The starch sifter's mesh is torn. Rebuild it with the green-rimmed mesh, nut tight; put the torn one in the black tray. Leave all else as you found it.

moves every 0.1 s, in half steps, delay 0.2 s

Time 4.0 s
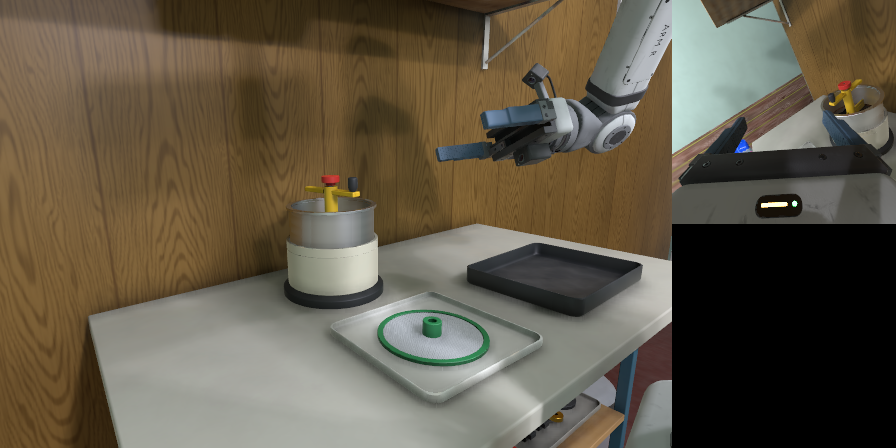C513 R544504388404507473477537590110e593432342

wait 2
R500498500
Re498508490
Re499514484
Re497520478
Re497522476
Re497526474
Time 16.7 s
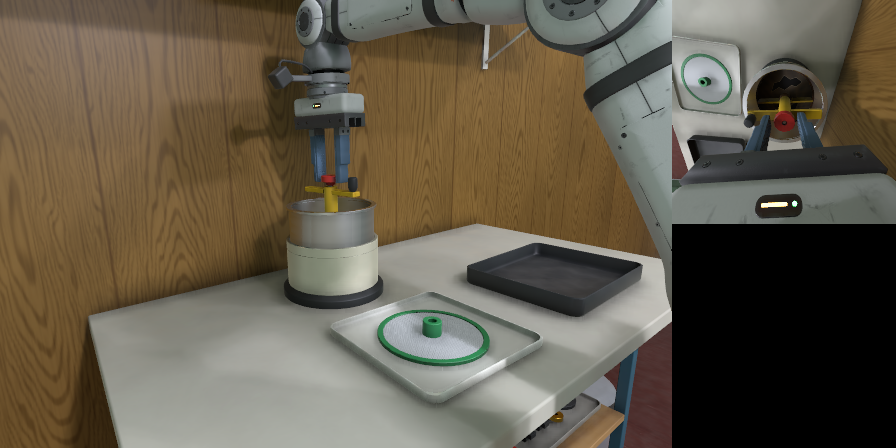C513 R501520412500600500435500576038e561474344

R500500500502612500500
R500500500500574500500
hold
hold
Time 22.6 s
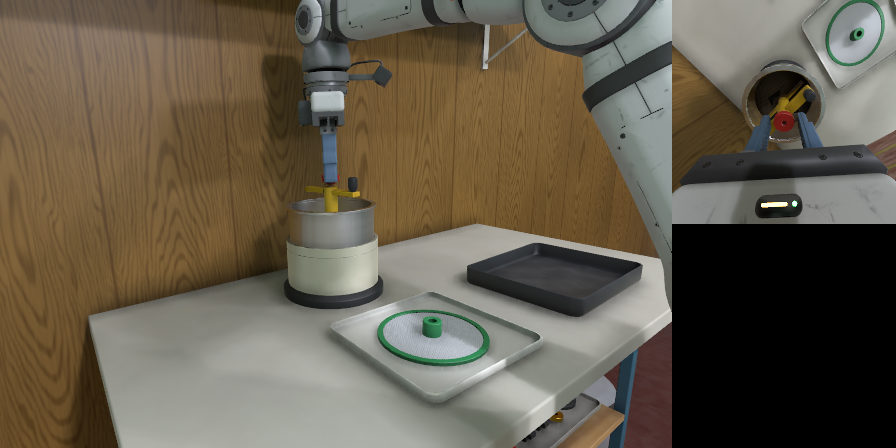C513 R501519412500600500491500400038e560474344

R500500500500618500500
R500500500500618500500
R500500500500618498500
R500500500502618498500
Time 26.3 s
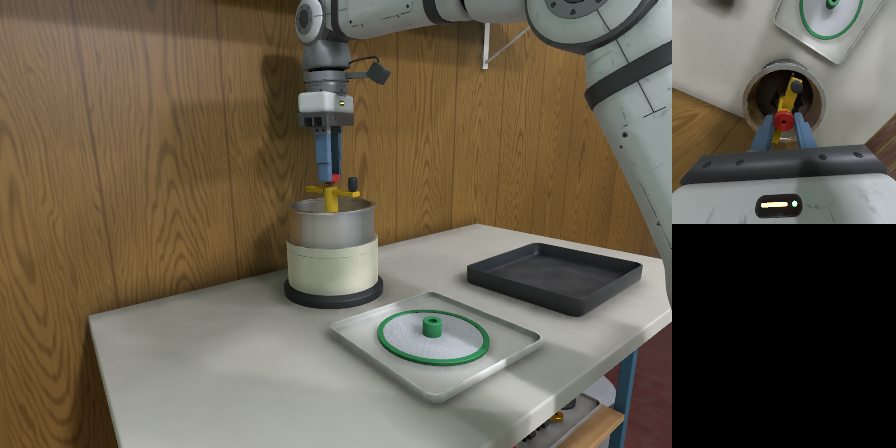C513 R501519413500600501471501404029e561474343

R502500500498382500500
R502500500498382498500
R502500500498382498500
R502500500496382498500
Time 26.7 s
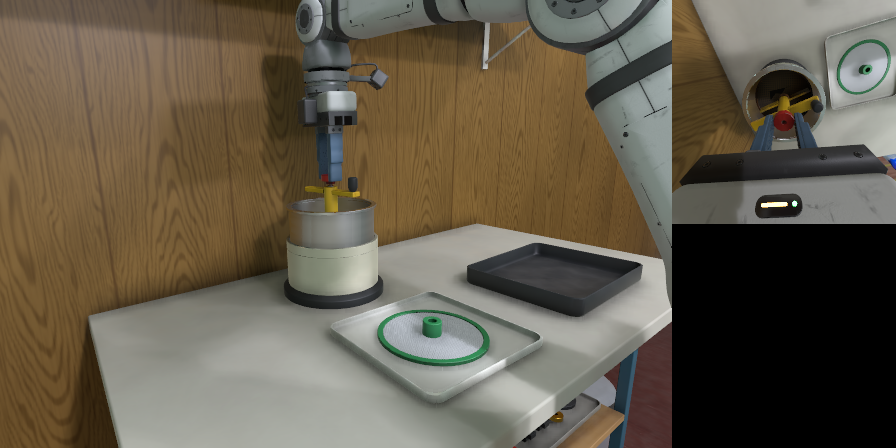C513 R501519412499600501550501413029e561474343

R502500500496382498500
R502500500498380498500
R502500500498380500500
R502500500498388498500
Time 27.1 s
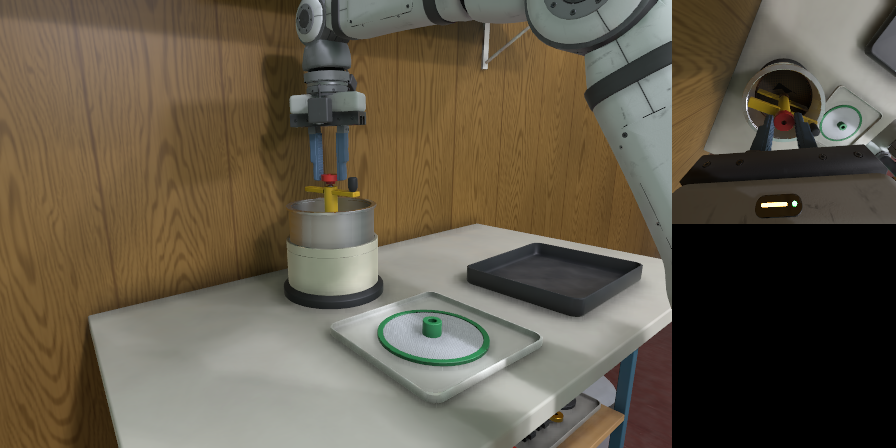C513 R501519412499600500597501477029e561474343

R502500500498428498500
R500500500500470500500
hold
hold
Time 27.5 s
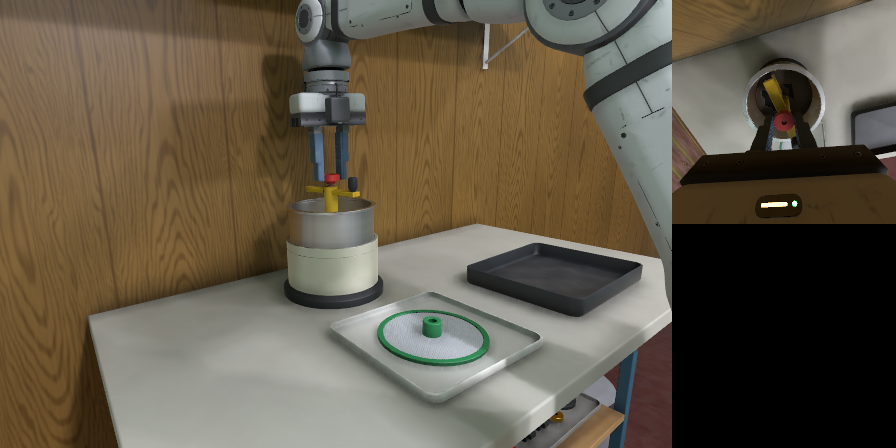C513 R501519412500600500589500546029e561474344

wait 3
R500502500
hold
hold
R500502500500504498510
R500502500500514498509
R500502500500552500500
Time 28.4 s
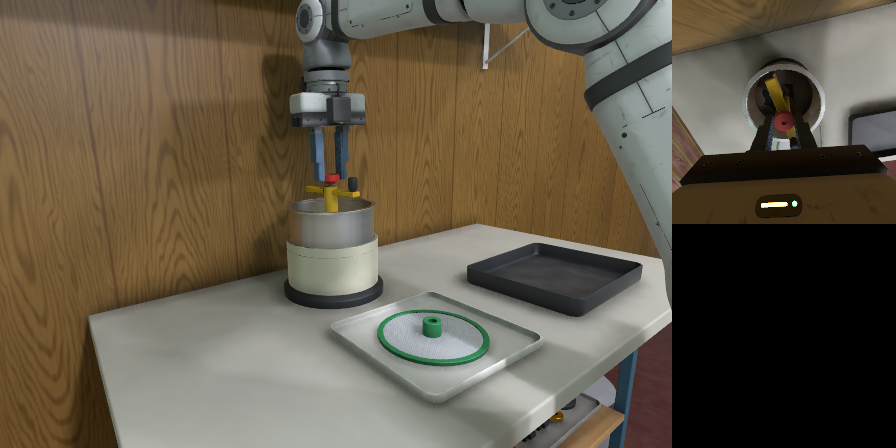C513 R501519412500600500588500548029e561474343

R500502500502590500500
R502498500502614498500
R500498500502618498500
R500500500500618500500
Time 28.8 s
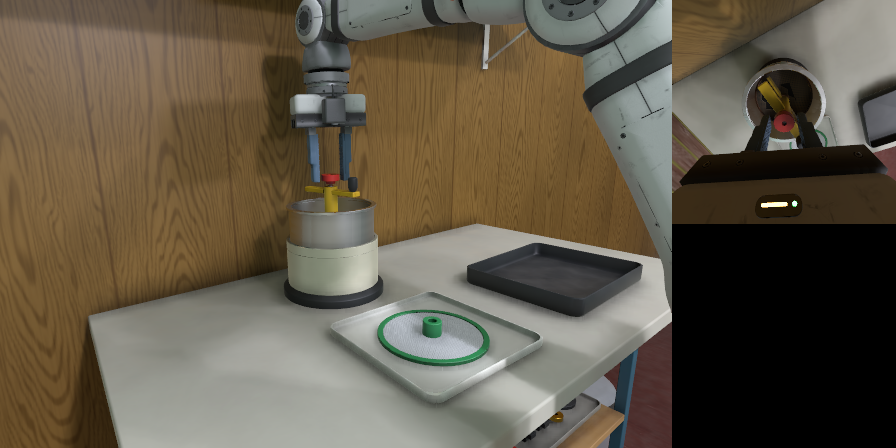C513 R501519412500600500598500517038e561474343

R500500500502618500500
R502500500502618498500
R500500500502618498500
R500500500500618500500
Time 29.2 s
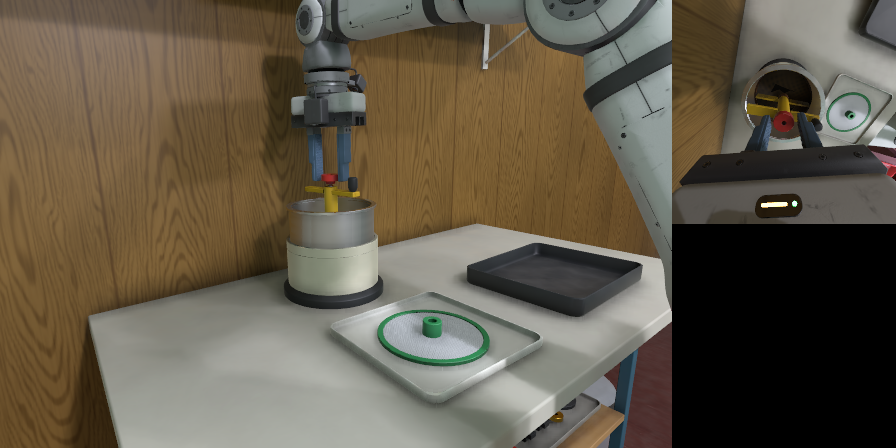C513 R501519413500600500574500433038e561474343

R500500500502618500500
R500500500502620500500
R500500500502620500500
R500500500500618500500
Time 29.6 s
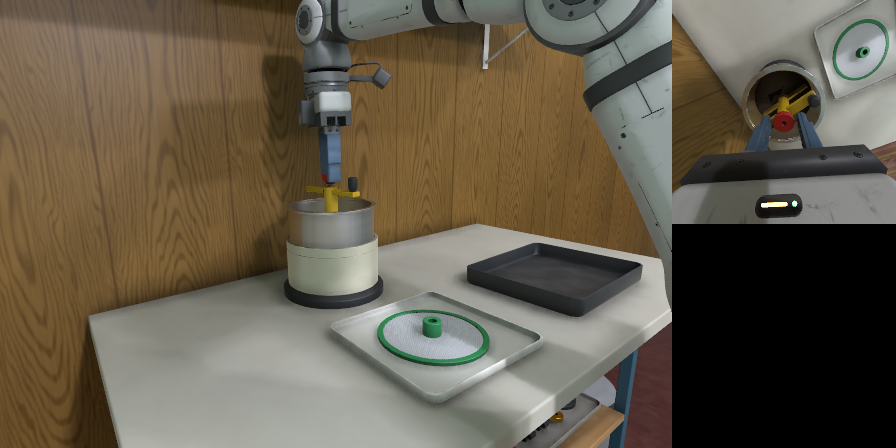C513 R501519413500600500512500401038e561474344

R500500500500618500500
R500500500500618498500
R500498500502618498500
R500500500502618500500
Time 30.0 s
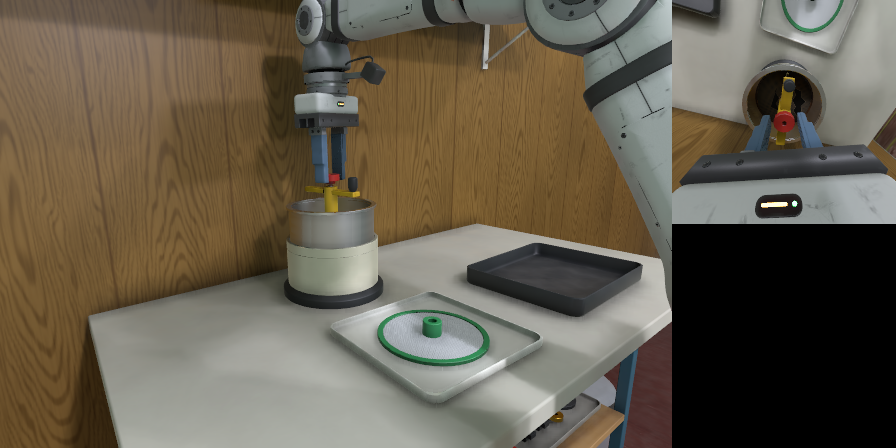C513 R501519413500600500435500424038e561474344

R500500498502618500500
R502500500500618500500
R500500500500618500500
R500500500502618500500
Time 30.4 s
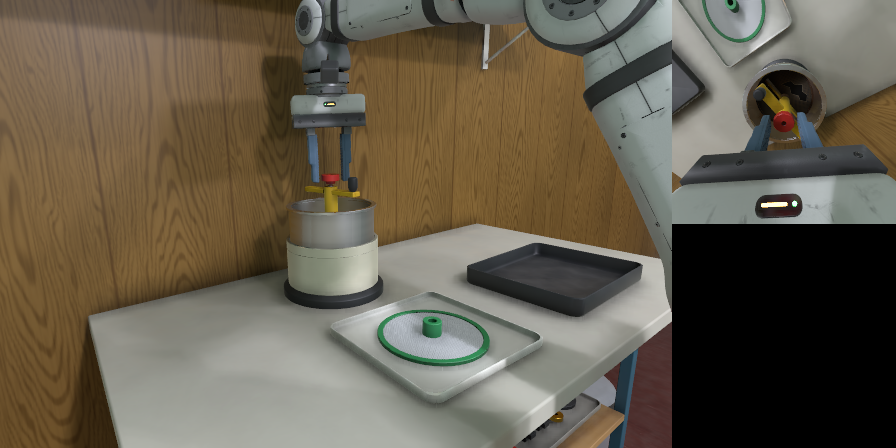C513 R501519412500600500400500495038e561474343

R500498498502618498500
R500500500502618498500
R500500502502618500500
R500500500502618500500
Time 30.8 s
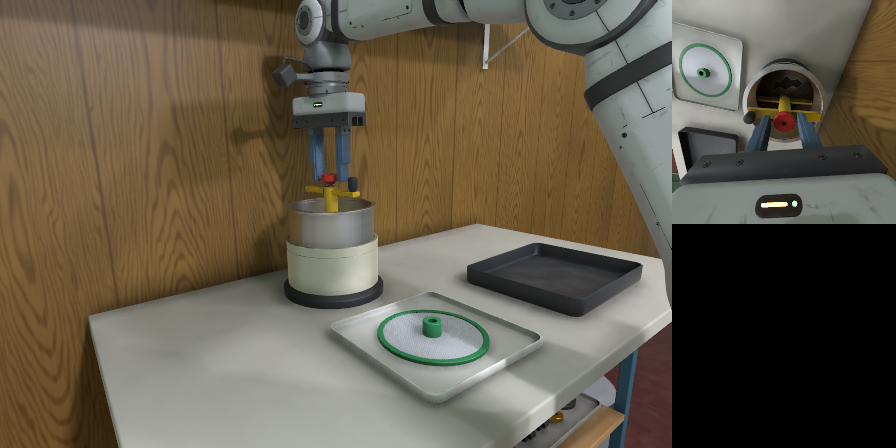C513 R501519412500600500428500569038e561474343

R500498498502612500500
R500500500500574500500
R500500500500532500500
hold
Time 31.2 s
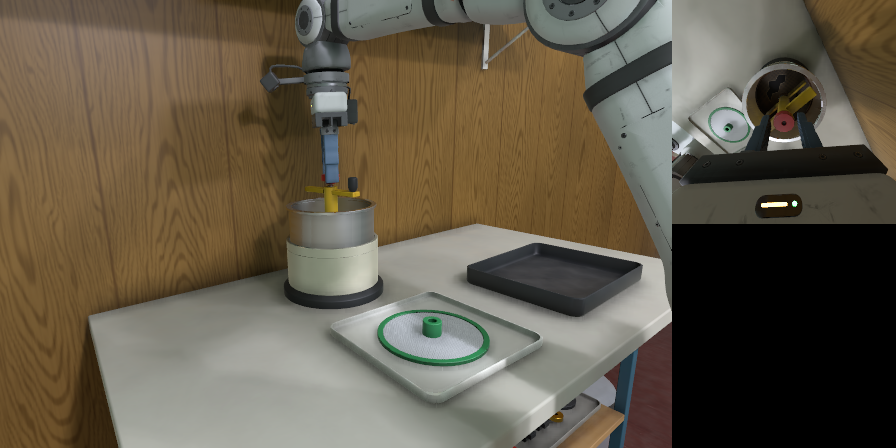C513 R501519412500600500499500600038e561474344

hold
hold
R500500500500494500485
R500500500500484500500
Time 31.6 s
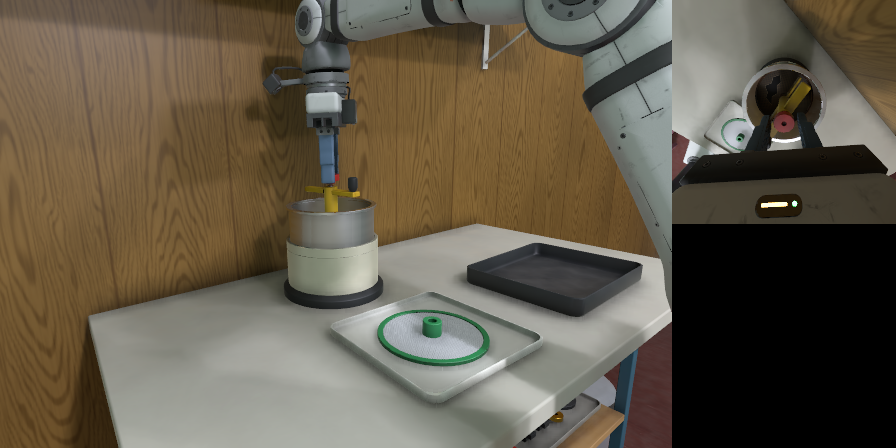C513 R501519412500600500513500599038e561474344

R500500500500448500500
R502500500498410500500
R502498500498386500500
R500498500498382502500
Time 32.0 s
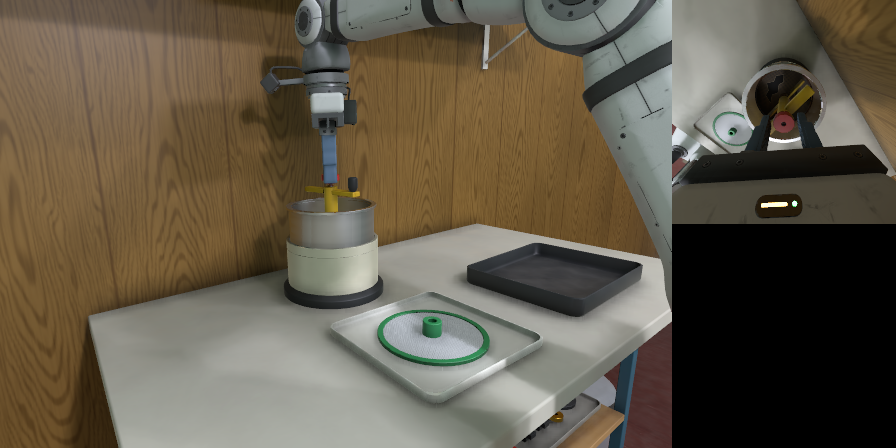C513 R501519413500600500490500599038e561474344

R500498500498382502500
R500498498498382502500
R500498498498382500500
R500498498498382500492
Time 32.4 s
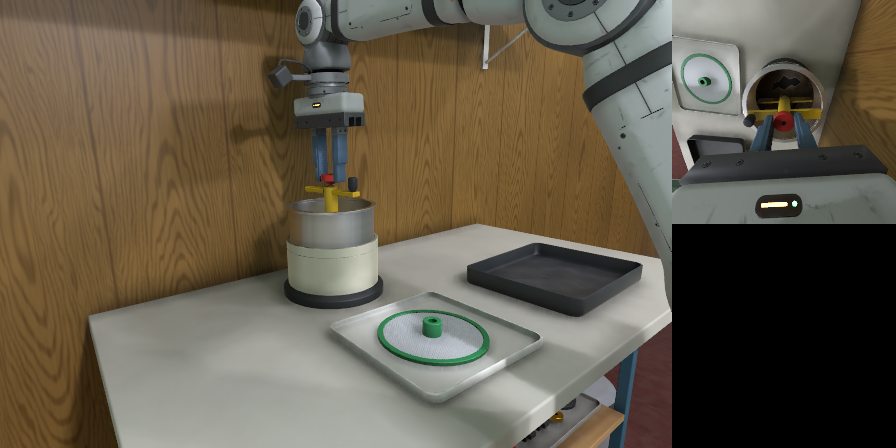C513 R501519413500600500421500561028e561474344

R500498498498382500500
R500498498498380502500
R500498498498380502500
R502498498498382500500
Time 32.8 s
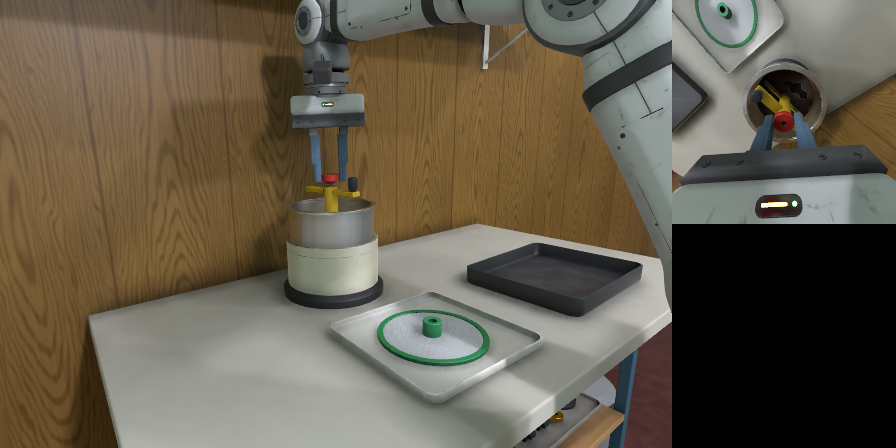C513 R501519413500600500401500485028e561474344

R502498498498382500500
R502498498496382500500
R502498498496382500500
R502498498496382500500
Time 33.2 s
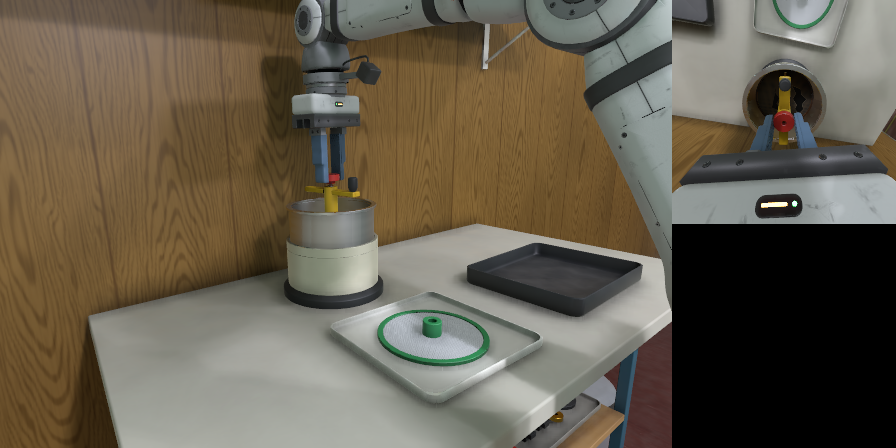C513 R501519413500600501444501417028e561474343

R502498500496382500500
R502498500496382500500
R502498500496382500500
R502498500498382500500
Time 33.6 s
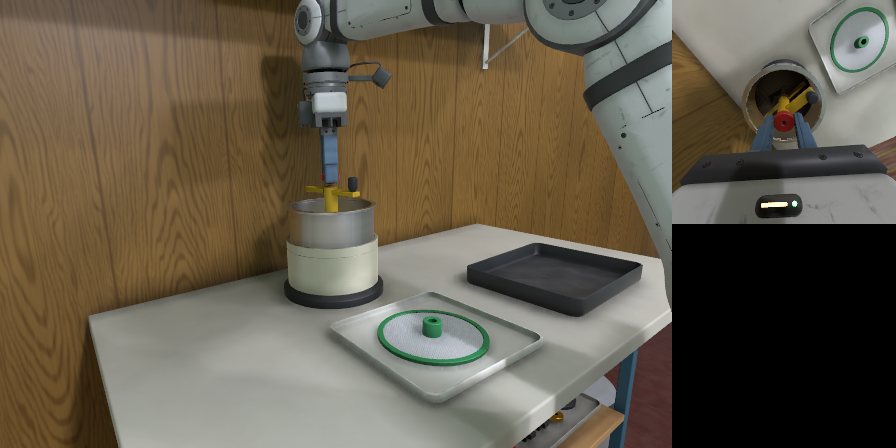C513 R501519412500600500521500402028e561474343

R502498500498380500500
R502498500498380500500
R502498500498382500500
R502498500498382500500
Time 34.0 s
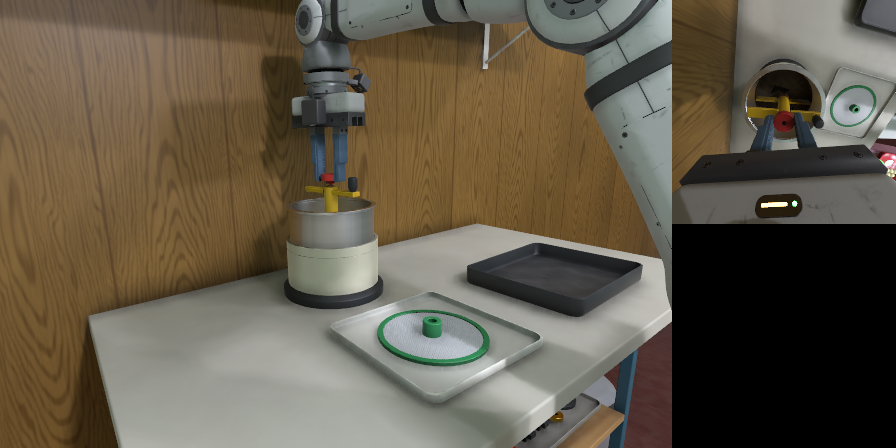C513 R501519412500600500586500449028e561474343

R502498500498382500500
R500498500498388500500
R500498500498426500500
hold
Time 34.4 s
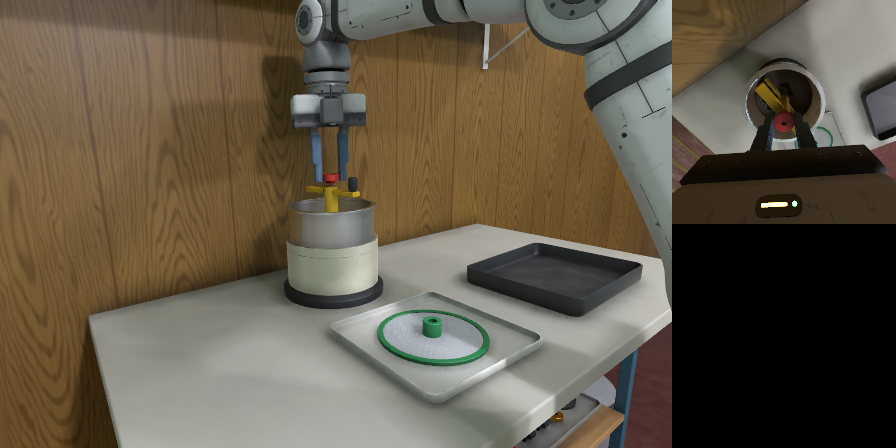C513 R501519412500600500596500527028e561474343

hold
R500498500500500500500
hold
R500498500500502500510
R500498500500506500500
R500498500500532500500
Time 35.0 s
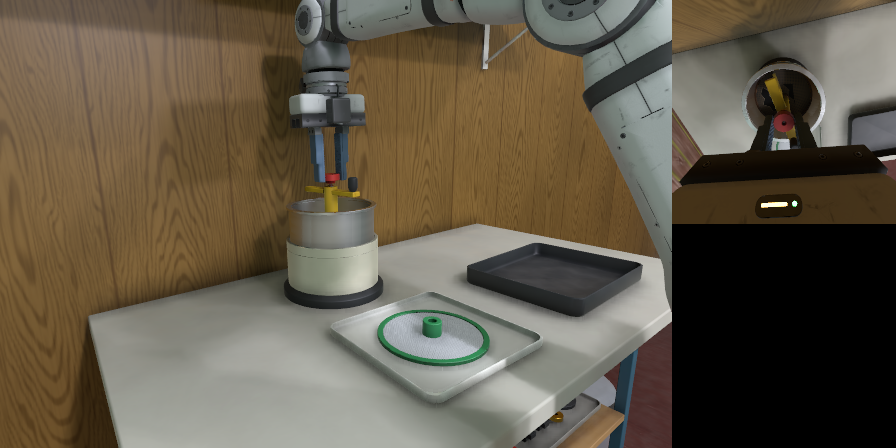C513 R501519412500600500588500548028e561474344

R500500500502572500500
R500500500502604500500
R500500500502616500500
R500500500500618500500
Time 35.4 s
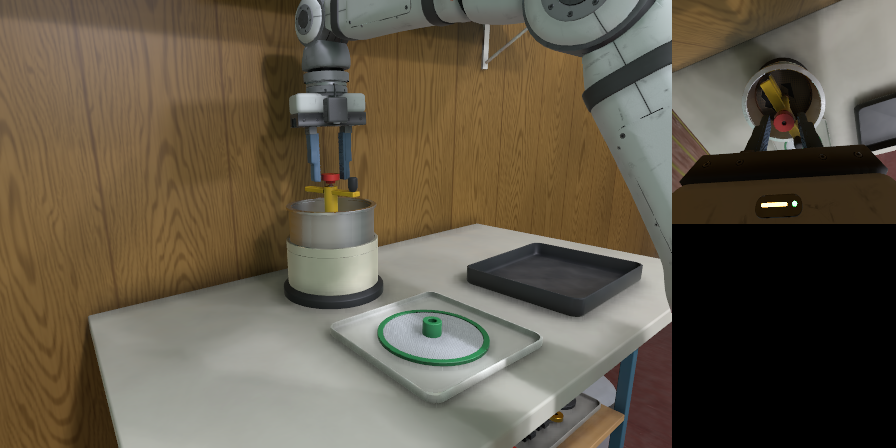C513 R501519412500600500596500527038e561474344

R500500500500620498500
R500500500500620498500
R500500500502618498500
R502500500502618500500
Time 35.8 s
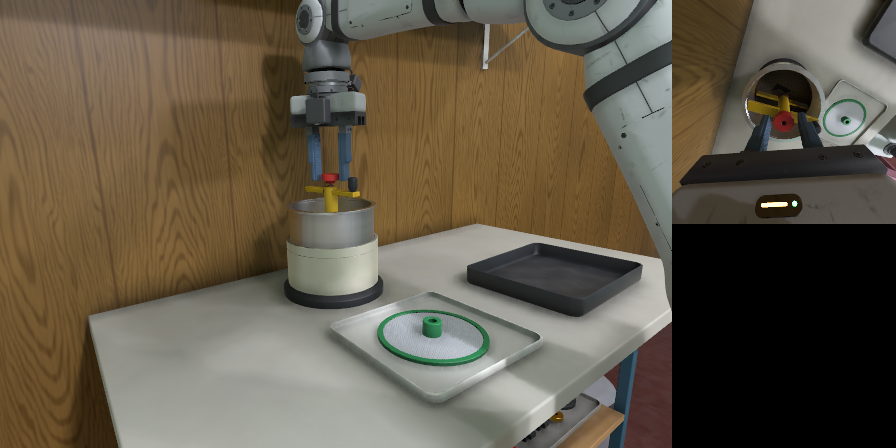C513 R501519412500600500586500449038e561474344

R502498500502618500500
R500500500502618500500
R500500500500618498500
R500500498500618498500
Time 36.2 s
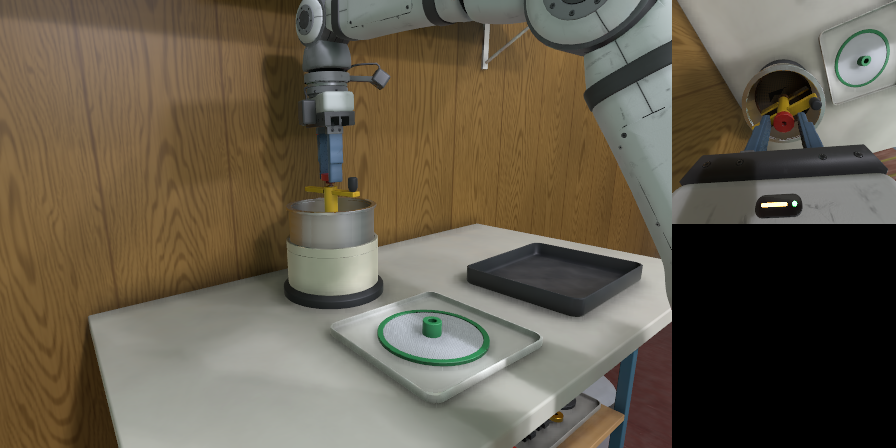C513 R501519413500600500521500402038e561474343

R500500500502618500500
R500500500502618500500
R500498500502618500500
R500500500500618498500
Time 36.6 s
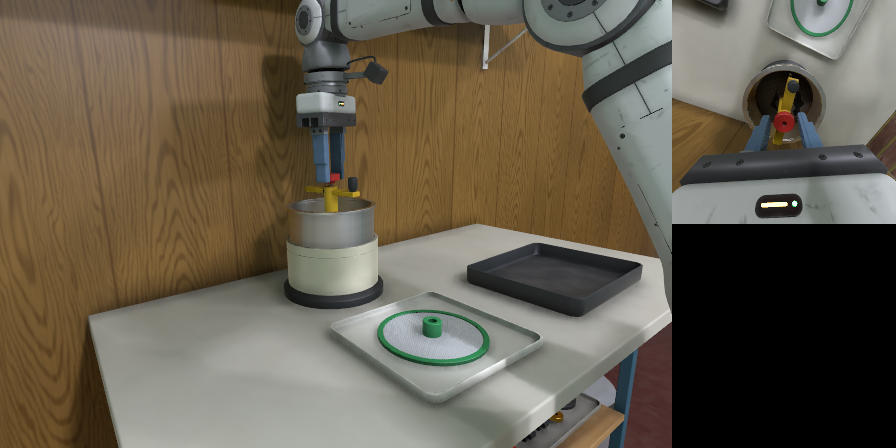C513 R501519412500600500444500417038e561474344

R500500500500618498500
R500500500502618500500
R500500500502618500500
R500498498502618500500
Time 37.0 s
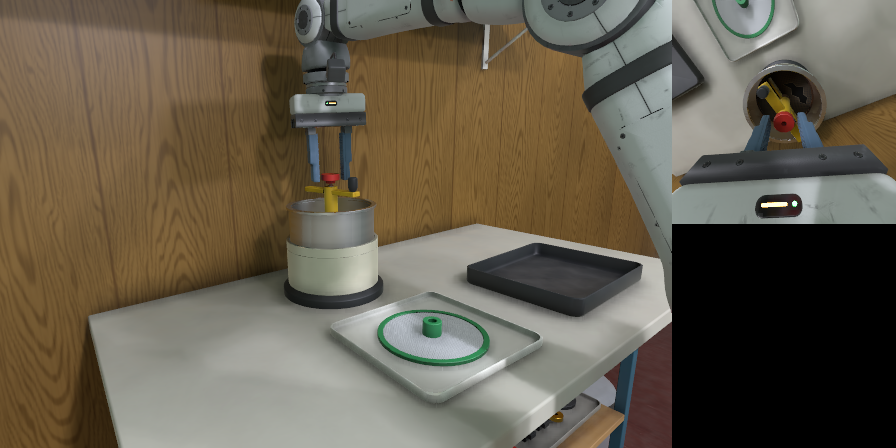C513 R501519412500600500401500484038e560474344

R500500500502620500500
R500500500502620500500
R500498500502618500500
R500498500500618500500
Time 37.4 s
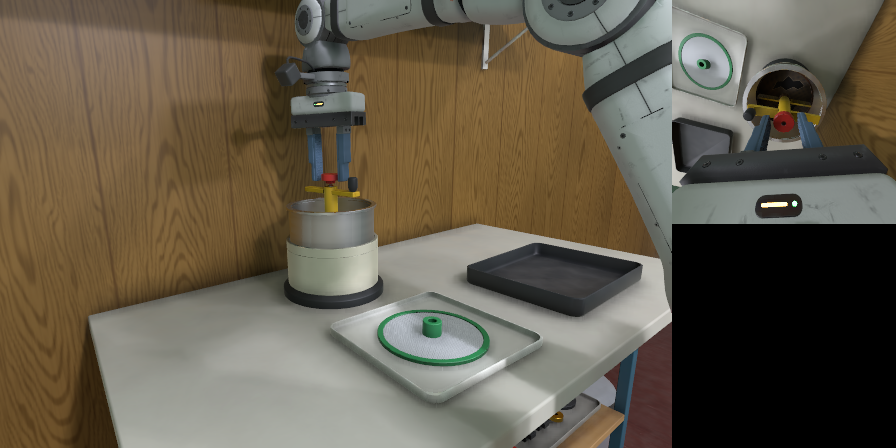C513 R501519413500600500421500561038e561474344

R500500500500618498500
R502500500500594498500
R500500500502550500500
hold
